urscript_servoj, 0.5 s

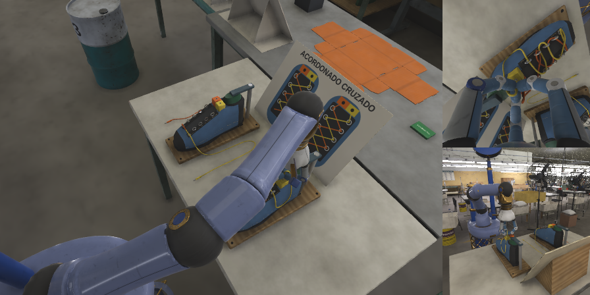R joints 27 57 70 56 -53 94 -91, 638 4 177, 0 -1 -100, -43 90 -1, 0, tips 0 -8 132, 7 5 132, -7 3 132. Torso joints 452. Base. Camera 279 -277 856, 31 53 -79, 86 -50 0
servoj([0.4676, 0.9983, 1.2234, 0.9716, -0.9199, 1.6466, -1.5936])
rq_move(255)
set_thumb([0.000, -0.008, 0.132])
set_index([0.007, 0.005, 0.132])
set_middle([-0.007, 0.003, 0.132])
set_torso([0.452])
set_base([0.000, 0.000, 0.0000])

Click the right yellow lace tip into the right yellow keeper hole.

servoj([0.4593, 0.9945, 1.2220, 0.9512, -0.9168, 1.6609, -1.6020])
rq_move(249)
set_thumb([0.000, 0.006, 0.121])
set_index([-0.010, -0.006, 0.115])
set_middle([0.011, -0.006, 0.116])
set_base([0.000, 0.000, 0.0002])
